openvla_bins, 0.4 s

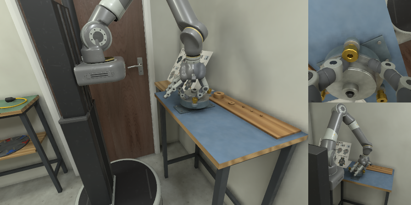R 184 -33 732, 11 81 57, -97 -3 23, 31, tips 0 -29 176, 30 125 157, 0 24 178, -30 125 157. Camera 372, -7 -91 -41

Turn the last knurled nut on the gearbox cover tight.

120 142 99 128 128 128 46 128 130 127 128 128 128 128 129 128 128 128 128
